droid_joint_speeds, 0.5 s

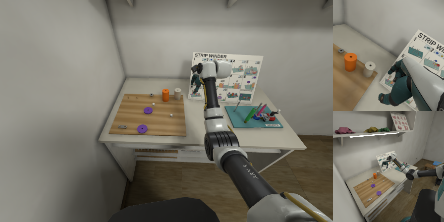R joints 52 8 74 17 -80 6, 691 -259 149, 10 21 -97, 99 -5 10, 37, tips 15 11 125, 15 83 125, 6 44 74, -10 40 66, -21 39 59. Torso joints 317. Base. Head -8 43. Camera 102 -15 598, 68 -10 -72, -14 -99 1

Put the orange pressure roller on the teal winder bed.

[0.24, -0.42, -0.55, -0.39, 0.36, 0.07, 0.61, 0.000, 0.000, 0.000, 0.000, 0.000, 0.000, 0.000, 0.000, 0.000, 0.000, 0.000, 0.000, 0.000, 0.000, 0.000, 0.000, 0.000, 0.000, 0.000, 0.00, 0.00]
